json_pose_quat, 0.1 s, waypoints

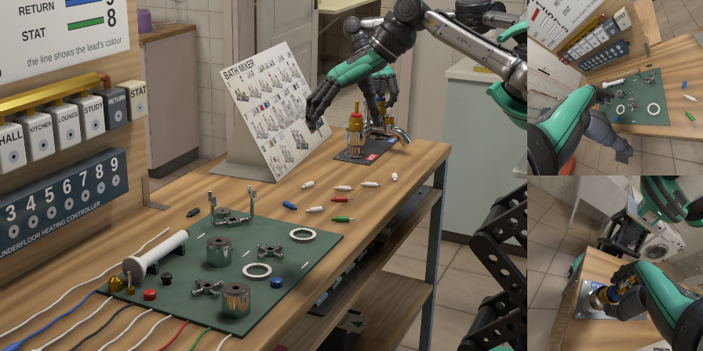R 503 -221 113, 0 -1 -100, -95 33 0, 42, tips 15 18 125, 24 76 126, 7 75 125, -10 40 66, -22 39 60. L 312 493 274, 1 0 -100, -88 -47 -1, 96, tips 15 12 123, 21 -106 124, 4 -106 125, -13 -107 122, -28 -104 102. Base. Camera -166 1637 648, 46 -81 -36, -87 -49 0
{"right": {"position": [0.503, -0.221, 0.113], "rotation": [0.003, 0.580, -0.815, 0.002], "gripper": 0.042, "thumb": [0.015, 0.018, 0.125], "index": [0.024, 0.076, 0.126], "middle": [0.007, 0.075, 0.125], "ring": [-0.010, 0.040, 0.066], "little": [-0.022, 0.039, 0.060]}, "left": {"position": [0.312, 0.493, 0.274], "rotation": [0.003, -0.859, 0.512, -0.004], "gripper": 0.096, "thumb": [0.015, 0.012, 0.123], "index": [0.021, -0.106, 0.124], "middle": [0.004, -0.106, 0.125], "ring": [-0.013, -0.107, 0.122], "little": [-0.028, -0.104, 0.102]}, "base": [0.000, 0.000, 0.000]}

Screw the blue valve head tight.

{"right": {"position": [0.503, -0.221, 0.112], "rotation": [0.005, 0.574, -0.819, 0.003], "gripper": 0.031, "thumb": [0.015, 0.026, 0.125], "index": [0.024, 0.069, 0.126], "middle": [0.007, 0.069, 0.125]}, "left": {"position": [0.312, 0.494, 0.274]}, "base": [0.000, -0.001, 0.000]}
